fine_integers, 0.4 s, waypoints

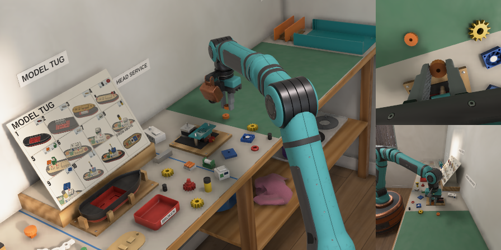R 892 -157 88, 0 1 -100, -93 -36 0, 25. Camera -713 709 1051, 80 -35 -49, -46 -88 -12
89156,-15656,8787,-25819,17786,77,2473

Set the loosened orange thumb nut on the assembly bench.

90563,-19794,3404,-22353,22048,37,1968
